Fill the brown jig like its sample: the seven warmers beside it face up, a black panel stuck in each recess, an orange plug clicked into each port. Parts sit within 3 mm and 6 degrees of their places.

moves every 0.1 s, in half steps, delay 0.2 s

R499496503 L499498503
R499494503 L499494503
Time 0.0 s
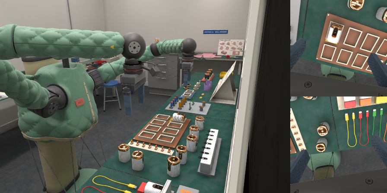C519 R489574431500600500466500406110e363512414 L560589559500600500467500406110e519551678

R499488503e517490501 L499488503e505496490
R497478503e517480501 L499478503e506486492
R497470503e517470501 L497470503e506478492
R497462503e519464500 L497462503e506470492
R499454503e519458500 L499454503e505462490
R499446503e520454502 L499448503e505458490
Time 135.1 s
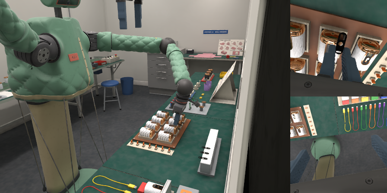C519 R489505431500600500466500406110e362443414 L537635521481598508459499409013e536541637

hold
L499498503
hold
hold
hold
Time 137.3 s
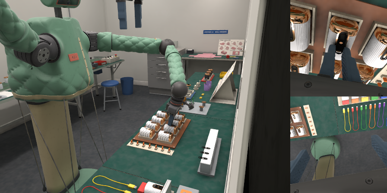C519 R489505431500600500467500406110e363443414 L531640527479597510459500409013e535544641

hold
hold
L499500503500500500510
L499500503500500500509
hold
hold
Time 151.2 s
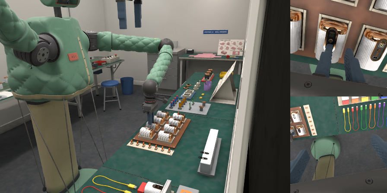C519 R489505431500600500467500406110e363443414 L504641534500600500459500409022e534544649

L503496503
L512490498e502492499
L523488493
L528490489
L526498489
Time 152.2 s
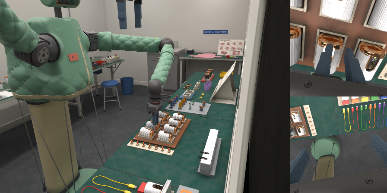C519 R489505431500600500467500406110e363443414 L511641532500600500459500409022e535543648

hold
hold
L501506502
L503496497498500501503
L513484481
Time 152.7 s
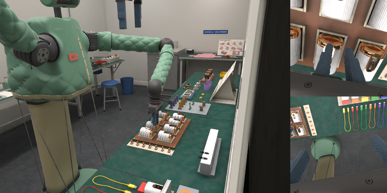C519 R489505431500600500466500406110e363443414 L511641531500600501459501409022e535543647

L524470463
L535464440
L547466424
L554474413499500498500
L557480410e499500414
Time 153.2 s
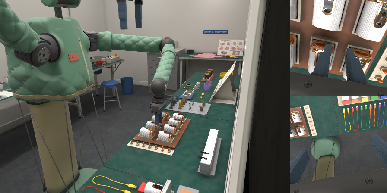C519 R489505431500600500467500406110e363443414 L516637524499600500459500409025e535541642

L558484407e497500406
L559486411
L559490409
L555492410
L555496410
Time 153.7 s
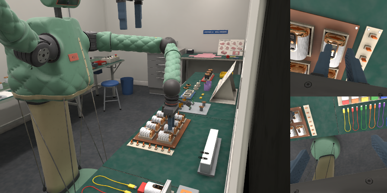C519 R489505431500600500467500406110e363443414 L532633500500600500459500409025e535540621

L557498410499498498500
L559502409
L557506410
L550508421
L543506433497500499500
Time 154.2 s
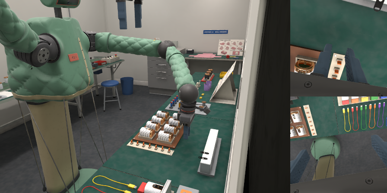C519 R489505431500600500467500406110e363443414 L549633472500600501460500409025e529544591

L531504454
L517502475
L508498491
L502496499
hold
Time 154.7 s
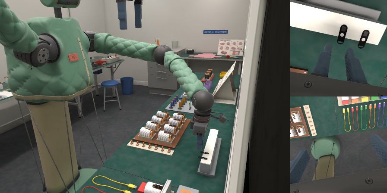C519 R489505431500600500467500406110e363443414 L558635459500600500460500408025e523547578

hold
L499504503
L499512503
L499518503
L499518503
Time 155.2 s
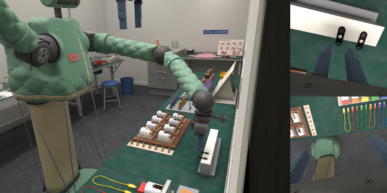C519 R489505431500600500467500406110e363443414 L558635458500600500460500408025e523548577

L499516503
L499514503
L499510503
L499506503
L501502502
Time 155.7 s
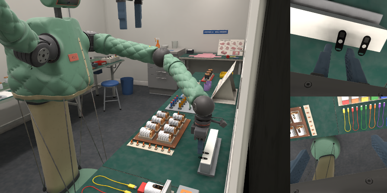C519 R489505431500600500467500406110e363443414 L558640458500600500460500408025e522551576

hold
hold
L499496503500500500485
hold
hold
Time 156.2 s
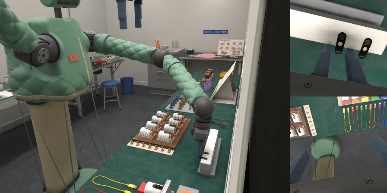C519 R489505431500600500467500406110e363443414 L558642458500600500460500408025e522552576

hold
hold
L499496503500500500497
L499496503500500500506
hold
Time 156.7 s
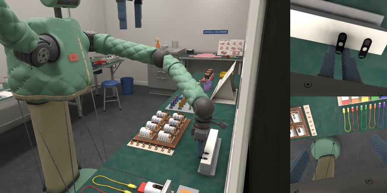C519 R489505431500600500467500406110e363443414 L558642458500600500460500409013e521552576

hold
L499494504
L497490505
L491484511501500502500
L484478522502500506500
L472476543505500509500
L459478562506500511500
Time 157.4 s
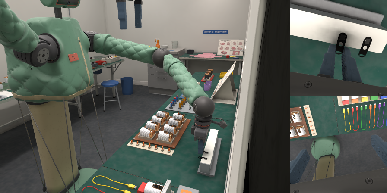C519 R489505431500600500467500406110e363443414 L558640459499600500460500408013e522551577

L448484578504500511500
L441490591504500511500
L437492596506500511500
L436492595506500513500e519500570
L436492595506500513500
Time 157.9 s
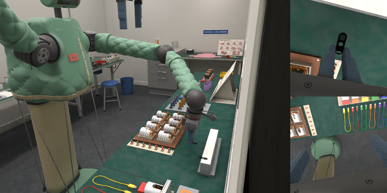C519 R489505431500600500467500406110e363443414 L547637475491600504460500409013e529548594

L438494592506502511500
L440496587506502511500
L448496578503500510500
L464496556502500508500
L478496535
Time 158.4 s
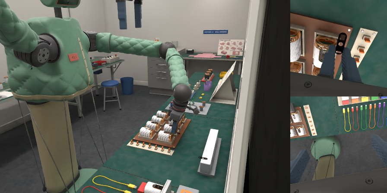C519 R489505431500600500466500406110e362443414 L531635498482598508459500409013e534546616

L488498514
L496498506
hold
hold
L494500506
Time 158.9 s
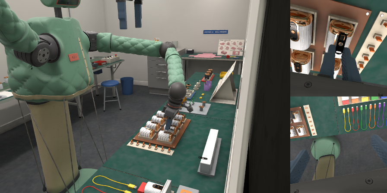C519 R489505431500600500467500406110e363443414 L526635506479597509459500409013e535547623

L490504508
L486508509
L486510509
L488512508
L491510505
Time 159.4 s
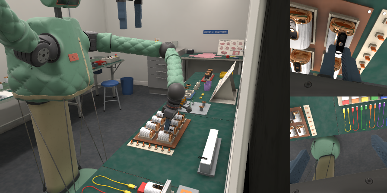C519 R489505431500600500467500406110e363443414 L524637507479597509459500409013e535548624

L495506504
hold
L499498503
hold
L499498503
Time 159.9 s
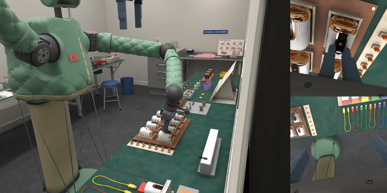C519 R489505431500600500467500406110e363443414 L522639508479597509459500409013e534549624

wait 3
L499500503
L499502503
L498504501
L498504501
hold
hold
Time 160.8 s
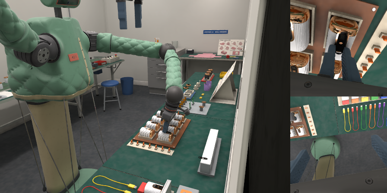C519 R489505431500600500467500406110e363443414 L522641508479597509459500409013e534550624

hold
L499500503500500500510
L499500503500500500509
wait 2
L499494503496500495500
L499486503492500484500
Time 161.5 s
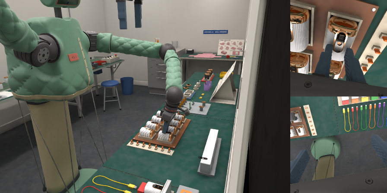C519 R489505431500600500467500406110e363443414 L522641508479597510459500409022e534550624

L496484495487500475500
L489490480486500471500e501480485
L489502478490500476500
L493510485494500487500
L499518498
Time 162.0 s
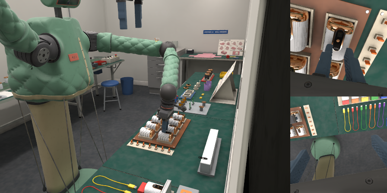C519 R489505431500600500467500406110e362443414 L522639506494600502459500409022e535546625

L501518504
L500514506
L499514504
hold
L499514504
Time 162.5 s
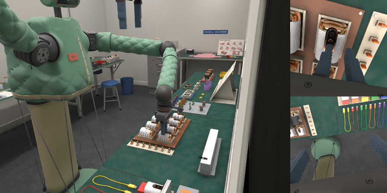C519 R489505431500600500467500406110e363443414 L521641504500600500459500409021e535546623

hold
L499508504
L499500504
L507492502
L518488496
